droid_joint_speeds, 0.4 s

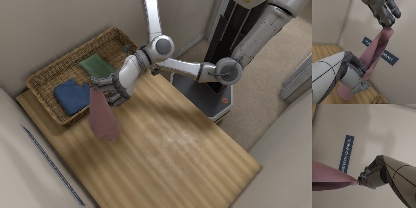R joints 96 7 -108 60 19 -67 52, 851 112 441, 72 -59 -36, 68 69 22, 0, tips 18 47 135, 27 55 136, 6 51 135, -11 52 132. L joints 44 15 -52 73 -24 -69 155, 824 63 268, 80 -37 -47, -42 -91 1, 25, tips 15 -30 134, 25 -72 135, 7 -71 135, -11 -71 131. Torso joints 892. Base. Camera 967 524 1089, -31 -34 -89, -80 59 6

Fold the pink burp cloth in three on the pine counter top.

[0.00, 0.00, 0.00, 0.00, 0.00, 0.00, 0.00, 1.00, 0.000, 0.000, 0.000, 0.000, 0.000, 0.000, 0.000, 0.000, 0.000, 0.000, 0.000, 0.000, 0.05, -0.03, 0.01, -0.10, 0.02, 0.04, 0.00, 0.88, 0.000, -0.009, 0.000, 0.000, 0.013, 0.000, 0.000, 0.016, 0.000, 0.000, 0.016, 0.000, 0.000, 0.000, 0.000, 0.000]
